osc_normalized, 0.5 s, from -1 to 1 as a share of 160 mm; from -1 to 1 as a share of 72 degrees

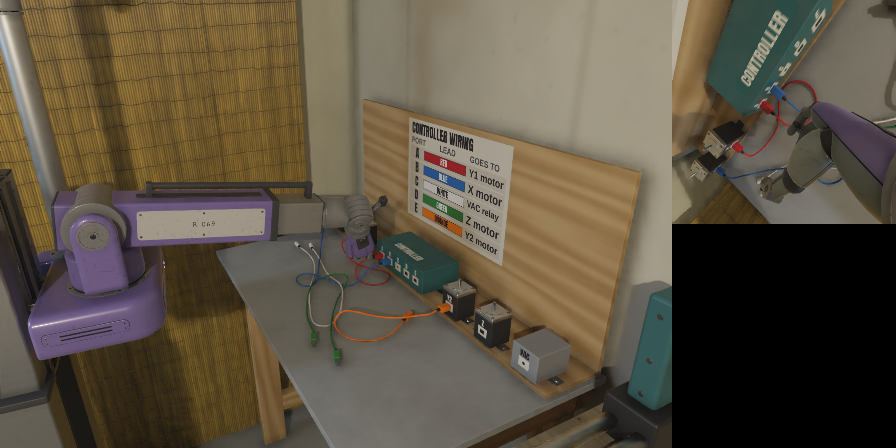R 667 190 122, 4 96 -26, 29 -26 -92, 41, tips 15 1 122, 16 78 107, 6 36 87, -9 31 78, -18 32 70. Base. Camera 222 -1018 716, 28 88 -39, 95 -32 -4

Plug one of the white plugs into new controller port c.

[-0.270, 0.632, -0.078, -0.290, -0.304, 0.273, 0.69, 0.008, 0.111, -0.108, 0.004, -0.051, 0.001, 0.000, 0.000, 0.000, 0.000, 0.000, 0.000, 0.000, 0.000, 0.000, 0.000, 0.000, 0.000]
